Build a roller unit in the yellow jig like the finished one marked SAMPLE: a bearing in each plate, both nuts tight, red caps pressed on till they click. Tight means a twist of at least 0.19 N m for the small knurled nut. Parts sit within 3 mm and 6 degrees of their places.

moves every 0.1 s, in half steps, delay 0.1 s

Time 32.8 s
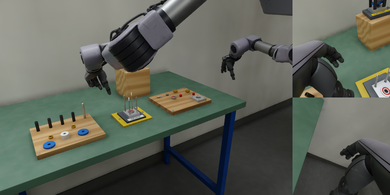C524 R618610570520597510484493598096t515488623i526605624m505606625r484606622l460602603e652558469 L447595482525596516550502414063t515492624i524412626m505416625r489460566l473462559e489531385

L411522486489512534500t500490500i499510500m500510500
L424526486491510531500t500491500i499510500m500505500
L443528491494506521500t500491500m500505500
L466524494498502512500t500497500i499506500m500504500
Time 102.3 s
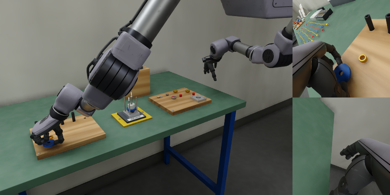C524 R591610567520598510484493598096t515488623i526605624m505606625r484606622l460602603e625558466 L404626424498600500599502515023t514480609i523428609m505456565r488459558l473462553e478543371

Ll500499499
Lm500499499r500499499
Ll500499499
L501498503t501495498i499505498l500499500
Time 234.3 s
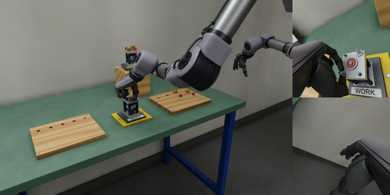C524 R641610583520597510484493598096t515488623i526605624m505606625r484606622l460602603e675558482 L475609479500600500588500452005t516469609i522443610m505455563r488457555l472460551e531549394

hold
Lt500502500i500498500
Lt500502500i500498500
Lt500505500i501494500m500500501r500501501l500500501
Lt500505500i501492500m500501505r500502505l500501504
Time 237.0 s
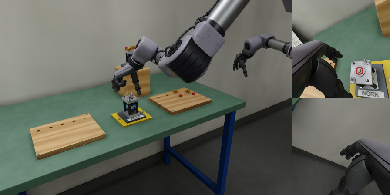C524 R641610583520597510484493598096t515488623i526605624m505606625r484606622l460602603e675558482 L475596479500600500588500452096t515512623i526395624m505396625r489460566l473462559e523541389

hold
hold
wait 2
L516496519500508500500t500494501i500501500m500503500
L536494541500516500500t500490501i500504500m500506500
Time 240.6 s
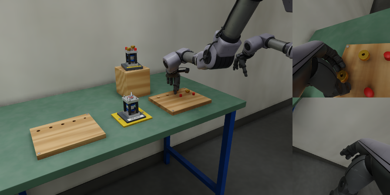C524 R641610583520597510484493598096t515488623i526605624m505606625r484606622l460602603e675558482 L537625548500600500477500403035t515478624i523428625m505428625r489460566l473463560e563555456

Lt500496500i500505500m500504500
Lt500497500i500505500m500504500
Lt500497500i500505500m500504500
Lt500497500i500505500m500505500
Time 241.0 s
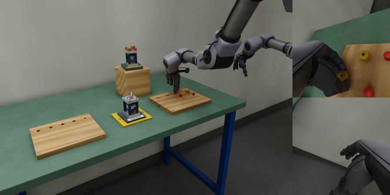C524 R641610583520597510484493598096t515488623i526605624m505606625r484606622l460602603e675558482 L537625548500600500477500403024t515473624i522435625m505434625r489460566l473463560e563555456

Lt500496500i500505500m500505500
Lt500499500i500501500m500500499
Lt500493499i500503499m500502499r500500498l500500499
Lt501487497i500506498m500504498r500500497l500500497
Lt501484495i499508497m500507497r500500497
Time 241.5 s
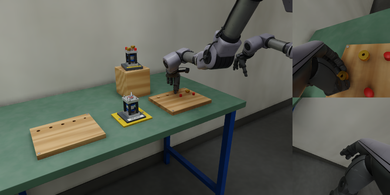C524 R641610583520597510484493598096t515488623i526605624m505606625r484606622l460602603e675558482 L537624548500600500477500403020t515472625i522438626m505436625r489460566l473462560e563555456

Lr500500497l500500497
L498490499t502484495i499509497m500509497r500500497l500500498
L498480499r500500497l500500498
L500476500r500500497l500500498
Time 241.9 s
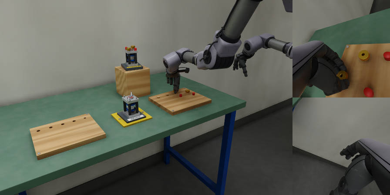C524 R641610583520597510484493598096t515488623i526605624m505606625r484606622l460602603e675558482 L537624548500600500477500403018t515470624i522439625m505437625r489460562l473462556e563555456

L502476501m500508497r500499497l500500498
L502484501
Lr500499498l500499498
hold
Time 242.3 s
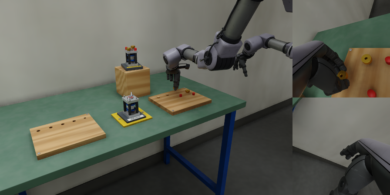C524 R641610583520597510484493598096t515488623i526605624m505606625r484606622l460602603e675558482 L537619548500600500477500403018t515470624i522439625m505437625r488459558l473462554e564556454

hold
L483484487500492500500r500499499l500499499
L466468472500482500500
L445462453500468500500
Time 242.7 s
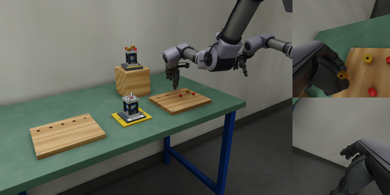C524 R641610583520597510484493598096t515488623i526605624m505606625r484606622l460602603e675558482 L535617547500600501481501402018t515470624i522439625m505437625r488458557l473461552e564556453

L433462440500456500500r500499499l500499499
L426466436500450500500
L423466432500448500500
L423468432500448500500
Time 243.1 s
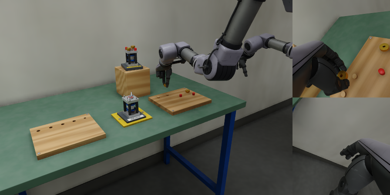C524 R641610583520598510484493598096t515488623i526605624m505606625r484606622l460602603e675558482 L521609534500600501514501401018t515470624i522439625m505437625r488457555l472460551e559561439

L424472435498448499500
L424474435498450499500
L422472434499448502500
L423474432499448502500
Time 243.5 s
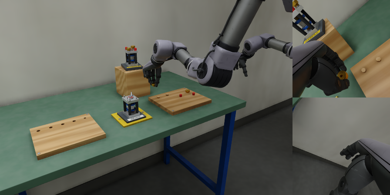C524 R641610583520598510484493598096t515488623i526605624m505606625r484606622l460602603e675558482 L504602519500600500550500413018t515470624i522439625m505437625r488457555l472460551e552561426

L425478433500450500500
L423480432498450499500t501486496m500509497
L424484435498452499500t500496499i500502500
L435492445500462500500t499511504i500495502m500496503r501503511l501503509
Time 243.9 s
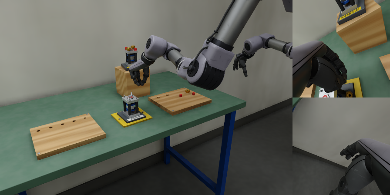C524 R641610583520598510484493598096t515488623i526605624m505606625r484606622l460602603e675558482 L487598505500600500578500438000t516457620i521446623m505445622r488457555l472460551e542558416

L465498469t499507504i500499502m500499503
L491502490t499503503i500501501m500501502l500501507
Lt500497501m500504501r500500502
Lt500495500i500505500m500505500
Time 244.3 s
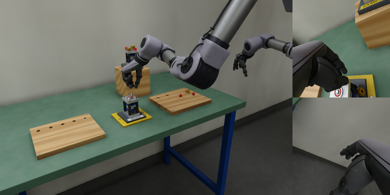C524 R641610583520597510484493598096t515488623i526605624m505606625r484606622l460602603e675558482 L481597499500600501585500448004t515463624i521445625m505445625r489460566l473463560e536555411

Lt500494500m500504500
L500500500t500496500i500502500
Lt500505502i501491503m500505496
Lt499521503i502476504m500512481
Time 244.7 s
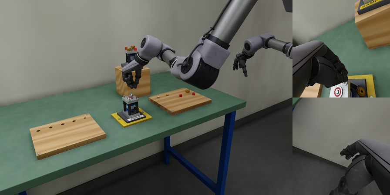C524 R641610583520597510484493598096t515488623i526605624m505606625r484606622l460602603e675558482 L481597499500600500585500448000t515459625i521447626m505449625r489460566l473462560e536555411

Lt500540501i504463502m500512462
Lt500543497i503463498m500504461
Lt501531495m500495472
Lt500516496i501484496
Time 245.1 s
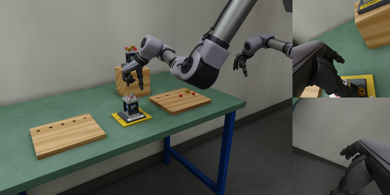C524 R641610583520597510484493598096t515488623i526605624m505606625r484606622l460602603e675558482 L481597499500600500585500448053t515501626i525407628m505461583r489460566l473462560e536555411

Lt500507498m500497495
hold
hold
hold
L508514501487506512500t500498501i500501500
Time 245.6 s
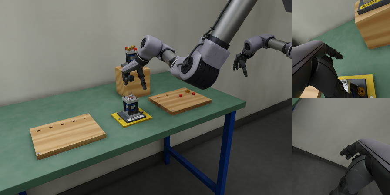C524 R641610583520597510484493598096t515488623i526605624m505606625r484606622l460602603e675558482 L481597499500600500585500448070t515512623i526398626m505456574r489460566l473462560e536555411

L516532502473512526500t500494501i499505500
L526548505462516539500t500491502i499507500
L528558504453520551500t500489501i499506499
L531562503450522558500t500489500
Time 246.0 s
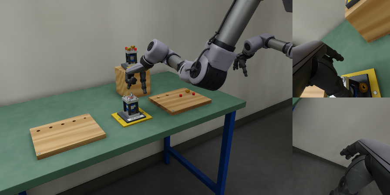C524 R641610583520597510484493598096t515488623i526605624m505606625r484606622l460602603e675558482 L483603498483597484581504441062t515507624i525405627m505456574r489460566l473462560e547560418

L529560502454522560500i500505499
L525556501464520550500t500495499i499507500
L517544500478516535500t500494500i499509500
L509528499488510521500t500491500i499510500
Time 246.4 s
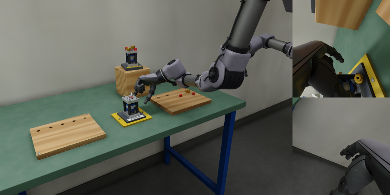C524 R641610583520597510484493598096t515488623i526605624m505606625r484606622l460602603e675558482 L487614498444573461567513427046t515496624i524413626m505456574r489460566l473462560e563564427

L504514500495504509500t500490500i499510500
Lt500490500i500505500
L498500499499500502500t500491500i500505500
Lt500502500i500504499
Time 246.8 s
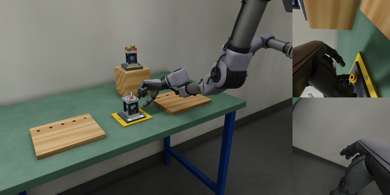C524 R641610583520597510484493598096t515488623i526605624m505606625r484606622l460602603e675558482 L488618498435564459563514423029t515485624i523425626m505456574r489460566l473462560e564564428

Lt500498499i499511498m500500499r500500499l500500499
Lt500499500i500502500m500501500r500499500
Lt500496500m500500501r500500501
Lt500496500i500501500m500500501r500501500
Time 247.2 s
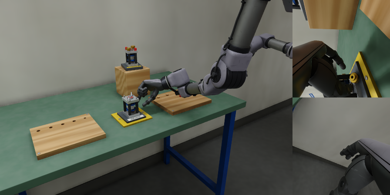C524 R641610583520597510484493598096t515488623i526605624m505606625r484606622l460602603e675558482 L488618498435564459562515423022t515481624i522432625m505456574r489460566l473462559e564564428

L498504499t500498500i500499500r500501500l500500501
L496506499
L494508498
L495508496
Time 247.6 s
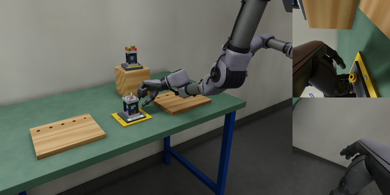C524 R641610583520597510484493598096t515488623i526605624m505606625r484606622l460602603e675558482 L488619498435564459562515423020t515478624i523430625m505456575r489460566l473462560e564564428

L495508496
L495508496
L494508498
L494508498
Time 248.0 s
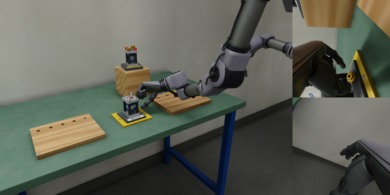C524 R641610583520597510484493598096t515488623i526605624m505606625r484606622l460602603e675558482 L487620497435564459562515423021t515478624i523429625m505456575r489460566l473462560e563564428

L495508496
L495508496
L495508496
L494508498
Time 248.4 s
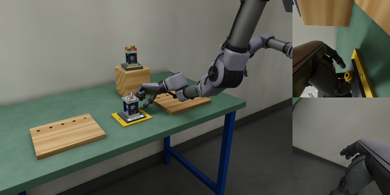C524 R641610583520597510484493598096t515488623i526605624m505606625r484606622l460602603e675558482 L486622496435564459563515423021t515478624i523429625m505456575r489460566l473462560e562563429

L494508498501502498500
L495508496
L495508496
L495508496
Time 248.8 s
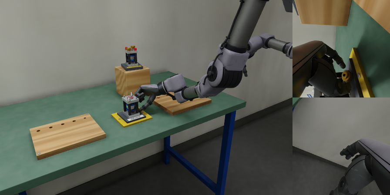C524 R641610583520597510484493598096t515488623i526605624m505606625r484606622l460602603e675558482 L484624496435564460562514423021t515478624i523429625m505456575r489460566l473462560e561563428

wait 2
L500500500
hold
Lt500499500i500501500
Lt500495500i500505500
hold
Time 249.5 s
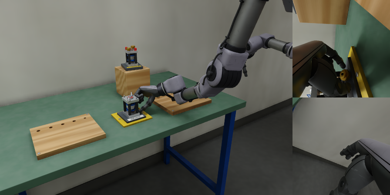C524 R641610583520597510484493598096t515488623i526605624m505606625r484606622l460602603e675558482 L484625495435565460562514423020t515478624i523430625m505456575r489460566l473462560e560563428

Lt500496500i500505500
Lt500496500i500505500
Lt500496500i500505500
Lt499499500i500501500
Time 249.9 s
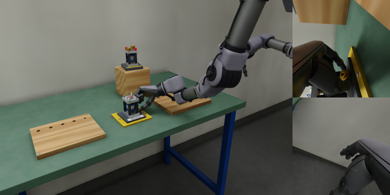C524 R641610583520597510484493598096t515488623i526605624m505606625r484606622l460602603e675558482 L484625495435565460562514423013t516473624i522435626m505456575r489460566l473462560e560563429

Lt500496499i500505498m500500499l500500499
Lt500491498i499510497m500500497r500500498l500500497
Lt501487497i499513496r500500497
Lt501491498i500508498m500500497r500500497l500500497
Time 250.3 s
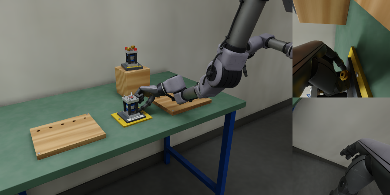C524 R641610583520597510484493598096t515488623i526605624m505606625r484606622l460602603e675558482 L484625495435565460562514423011t515473624i522437625m505456573r489460566l473462559e560563429

Lt501495499i500504499m500500497r500500497l500500498
Lm500500497r500500497l500500498
Lm500500497r500500497l500499498
Lm500500497r500499498
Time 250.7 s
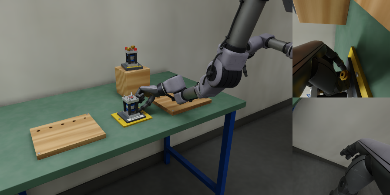C524 R641610583520597510484493598096t515488623i526605624m505606625r484606622l460602603e675558482 L484625495435565460562514423011t515472624i522437626m505456569r489460561l473462555e560563429

hold
hold
L507488505r500499499
L515474510
L522466515
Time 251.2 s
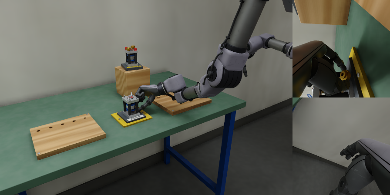C524 R641610583520598510484493598096t515488623i526605624m505606625r484606622l460602603e675558482 L485623496435565460562515423011t515472624i522437626m505456566r488459559l473461554e561563428

L523468513
L514480508
hold
hold
